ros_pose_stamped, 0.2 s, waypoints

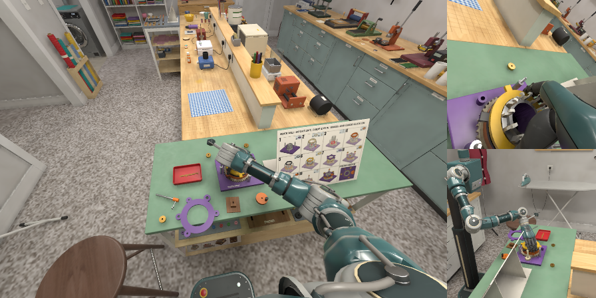R 565 -161 73, 4 2 -100, 63 -77 0, 96, tips 16 -18 120, 22 111 122, 4 109 125, -13 105 122, -29 107 100. Base. Head -10 50. Camera 130 -17 730, 63 -11 -77, -18 -98 0
pose: {position: {x: 0.5654, y: -0.1607, z: 0.0731}, orientation: {x: -0.942, y: -0.336, z: -0.020, w: 0.005}}
gripper: {position: 0.0960}
thumb: {thumb_x: 0.0158, thumb_y: -0.0182, thumb_z: 0.1202}
index: {index_x: 0.0215, index_y: 0.1110, index_z: 0.1218}
middle: {middle_x: 0.0039, middle_y: 0.1088, middle_z: 0.1252}
ring: {ring_x: -0.0130, ring_y: 0.1048, ring_z: 0.1221}
little: {little_x: -0.0285, little_y: 0.1066, little_z: 0.1000}
base: {forward: 0.0000, left: 0.0000, turn_left: 0.000}
head: {pan: -0.176, tilt: 0.873}

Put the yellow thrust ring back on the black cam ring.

pose: {position: {x: 0.5658, y: -0.1606, z: 0.0850}, orientation: {x: -0.942, y: -0.336, z: -0.021, w: 0.004}}
thumb: {thumb_x: 0.0157, thumb_y: -0.0193, thumb_z: 0.1193}
index: {index_x: 0.0215, index_y: 0.1128, index_z: 0.1203}
middle: {middle_x: 0.0039, middle_y: 0.1112, middle_z: 0.1236}
ring: {ring_x: -0.0130, ring_y: 0.1078, ring_z: 0.1211}
little: {little_x: -0.0286, little_y: 0.1097, little_z: 0.0980}
base: {forward: 0.0003, left: -0.0002, turn_left: 0.001}
